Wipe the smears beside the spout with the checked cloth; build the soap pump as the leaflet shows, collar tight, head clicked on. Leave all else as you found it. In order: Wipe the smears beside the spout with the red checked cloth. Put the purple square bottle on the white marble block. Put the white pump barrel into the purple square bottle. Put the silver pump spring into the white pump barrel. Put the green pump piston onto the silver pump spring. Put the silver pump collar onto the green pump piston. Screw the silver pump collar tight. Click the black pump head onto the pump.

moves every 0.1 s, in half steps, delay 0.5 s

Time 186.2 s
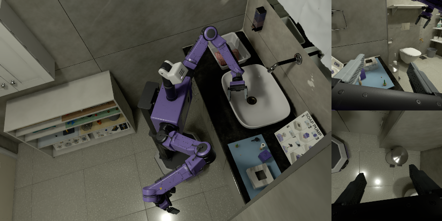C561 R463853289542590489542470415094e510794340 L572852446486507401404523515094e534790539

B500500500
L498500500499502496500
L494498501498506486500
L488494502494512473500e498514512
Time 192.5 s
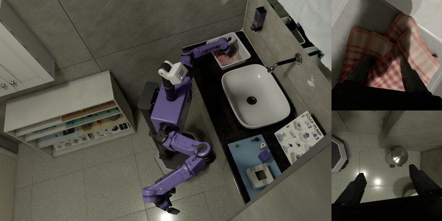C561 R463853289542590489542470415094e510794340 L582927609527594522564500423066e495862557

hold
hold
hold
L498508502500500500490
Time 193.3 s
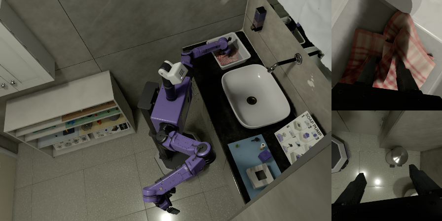C561 R463853289542590489542470415094e510794340 L583927609527594522564500423044e495862558

hold
hold
hold
L500508500498500500490
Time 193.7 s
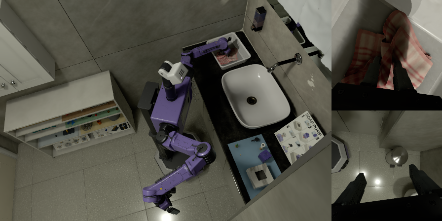C561 R463853289542590489542470415094e510794340 L582927609527594522564500423031e495862557

hold
L500508502498500500494
L500506502500500500494
hold
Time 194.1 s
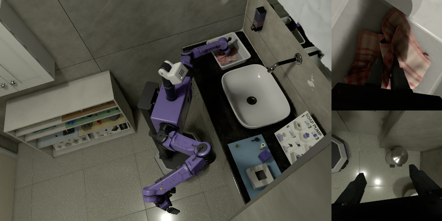C561 R463853289542590489542470415094e510794340 L582927609527594523564500423022e495862558

hold
hold
hold
hold
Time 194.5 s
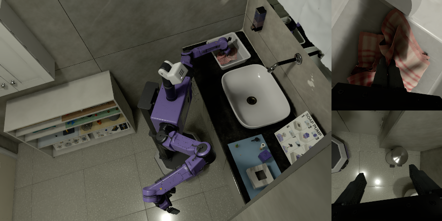C561 R463853289542590489542470415094e510794341 L583927609527594522564500423008e495861558

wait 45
L498502500
L498480500
L498454500e491490507
L498428500e487486508
L497412496e487484508
L493396493e483480510
L491384491e483480510
L487374490e485480510
L486374488e489478510
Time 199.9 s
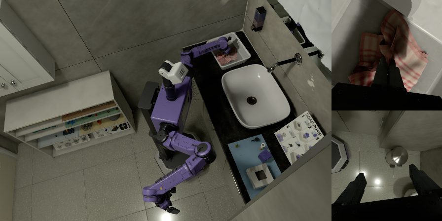C561 R463852289542590489542470415094e510794340 L582925609527594522564500423008e494861558

L489408491e495484507
hold
L498484498
hold
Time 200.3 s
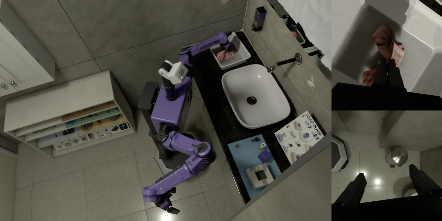C561 R463853289542590489542470415094e510794340 L581908608527594522564500423008e491858560

hold
hold
hold
hold
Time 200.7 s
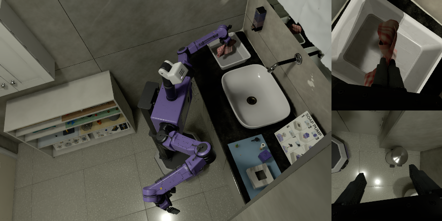C561 R463853289542590489542470415094e510794341 L579891607527594522564500423008e489855561

hold
hold
hold
hold
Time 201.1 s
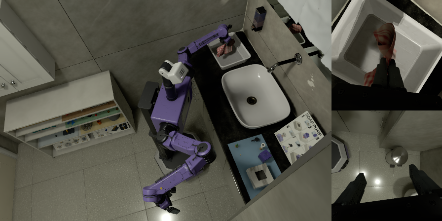C561 R463852289542590489542469415094e510794340 L579891607527594522564500423008e489855561

hold
hold
hold
hold
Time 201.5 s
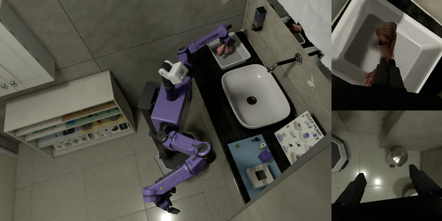C561 R463852289542590489542470415094e510794340 L579891607527594522564500423008e489855561

hold
hold
hold
hold
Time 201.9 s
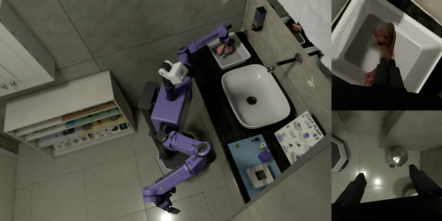C561 R463853289542590489542470415094e510794340 L579891607527594522564500423008e489855561

hold
hold
hold
hold
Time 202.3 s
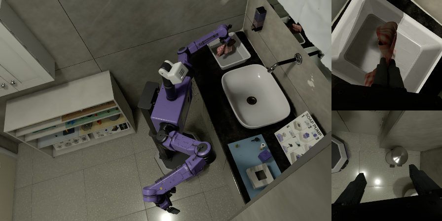C561 R463853289542590489542470415094e510794340 L579891607527594522564500423008e489855561

hold
L514468472503502496500
L529436444509504489500
L540410422514506484500e492496501
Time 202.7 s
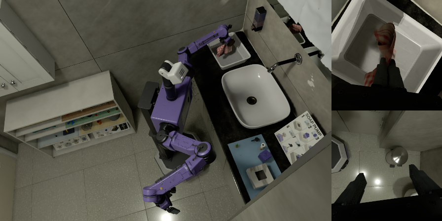C561 R463853289542590489542470415094e510794340 L579891607527594522564500423008e489855561

L541402414514506482500e498496502
L541400414514504482500e507488505
L543402414514504482500e513484506
L543404414514506482500e519480508
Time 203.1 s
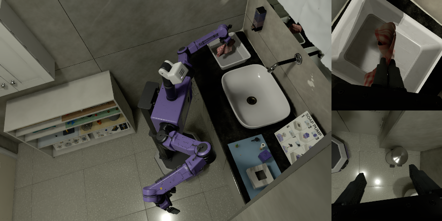C561 R463852289542590489542469415094e510794340 L580890606527594522564500423008e489855561

L541404412512508482500e525476509
L538406408510508485500e530472510
L534410407510508485500
L531414401510510487500
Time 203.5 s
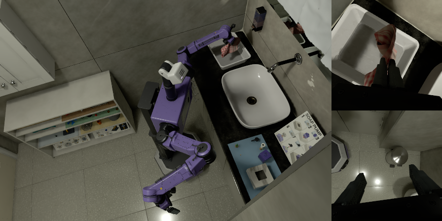C561 R463853289542590489542470415094e510794341 L587874592537588529562500421008e489854561

L529420397508512487500
L526424394507514489500
L522428390505514491500
L519432386505516491500
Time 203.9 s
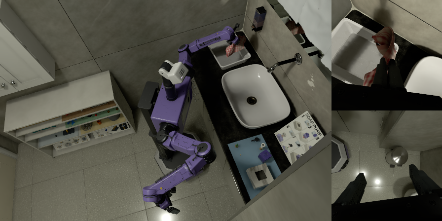C561 R463853289542590489542470415094e510794341 L593858577547581534559500419008e492850563

L515436383505516493500
L512438379503518494500
L509442376501518496500
L509444374501520496500
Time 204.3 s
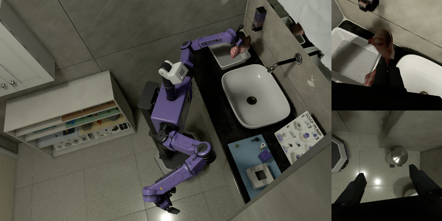C561 R463853289542590489542469415094e510794341 L598844560556575535553500415008e499844564

L509444374501520496500
L509444374501520496500
L509446374501520496500
L513452375501520494500
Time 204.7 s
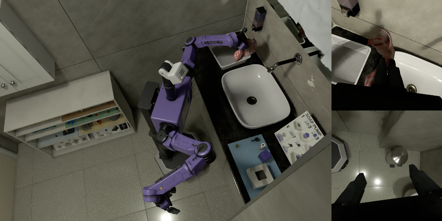C561 R463853289542590489542469415094e510794341 L601832540562572532546500411008e507835564

L518458377501518492500
L526466379501518490500
L532474381501518490500
L541484384502520488500
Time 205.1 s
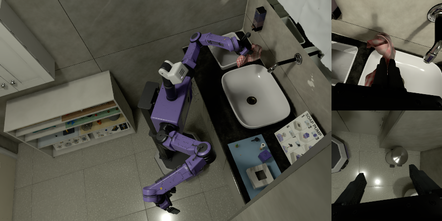C561 R463853289542590489542469415094e510794341 L603823519567570525535500406008e517823561

L547492387502520486500
L556502390502518482500
L564510392501518480500
L573522395501518478500e554490440
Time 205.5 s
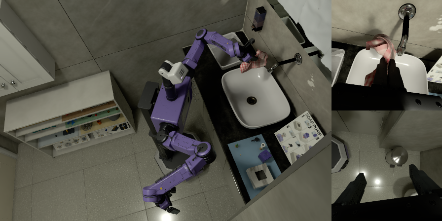C561 R463853289542590489542469415094e510794341 L605815497572567519525500403008e527811554

L579530397501518478500e556502438
L583536400501516476500
L586536406501516476500
L588534418501514476500
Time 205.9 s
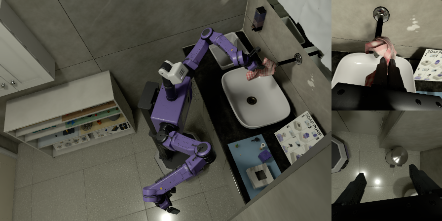C561 R463853289542590489542469415094e510794341 L613813478578561512515500401008e536802545

L588532434501514480500e541520444
L590528451502510482500e536524451
L591524470500508484500e529522458
L593520485500506486500e525522460
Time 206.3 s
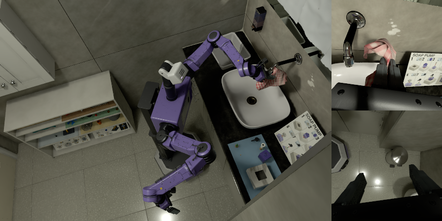C561 R463853289542590489542469415094e510794341 L627818458587550504505499400007e548800531

L594516497501504490500e521522465
L596514509501504492500
L597512515501502492500
L597512519501502492500
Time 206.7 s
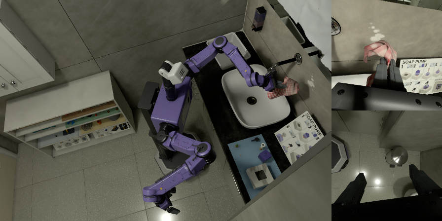C561 R463853289542590489542470415094e510794341 L640823447591541499499500400007e553802523

L595512519501500492500
L586508521
L571508519e513522460
L555502517
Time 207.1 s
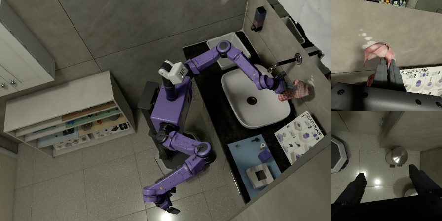C561 R463852289542590489542469415094e510794340 L656826445593536497496500400007e557806516

L545502516500500498500
L538500515
L534500514
L523498509
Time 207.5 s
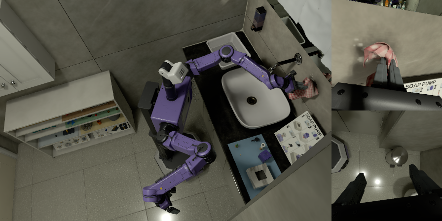C561 R463853289542590489542469415094e510794340 L672828447595532496496500400007e560808508

hold
L504500503
hold
hold
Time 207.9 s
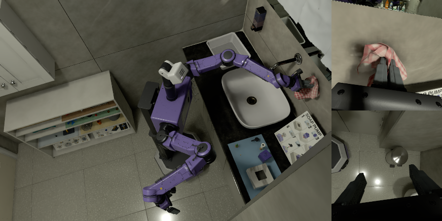C561 R463853289542590489542470415094e510794340 L680829449595531496496500400007e561811502

hold
hold
hold
hold
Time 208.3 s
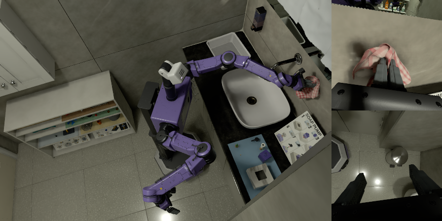C561 R463853289542590489542470415094e510794340 L683828449595531496496500400008e562812499

hold
hold
hold
hold
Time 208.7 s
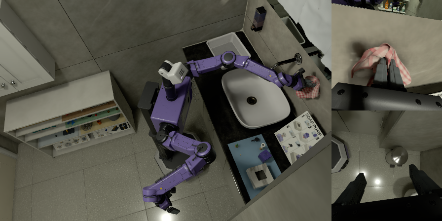C561 R463853289542590489542470415094e510794340 L683829450595531496496500400008e562812499

L496502527
L489502552
L486500573
L484502575e486500573
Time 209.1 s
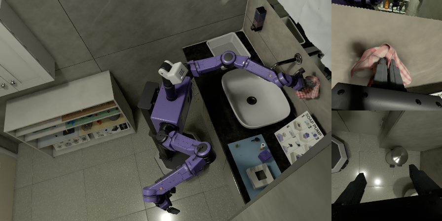C561 R463853289542590489542470415094e510794340 L683829450595531496496500400008e562812499

L486516560
L491532542
L500542512
L506544487
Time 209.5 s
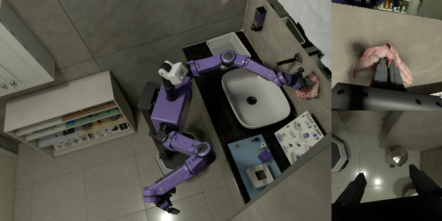C561 R463853289542590489542470415094e510794340 L682829452595531496496500400008e561811503

L513530460
L517516443
L517510435
L516514439e514518438
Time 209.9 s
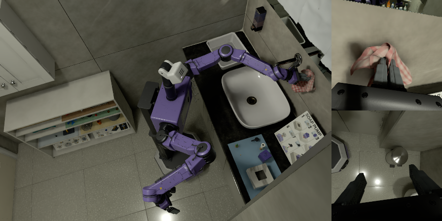C561 R463852289542590489542469415094e510794340 L680831463595531496496500400008e559811514

L511530458
L506544483
L498542514
L491530542
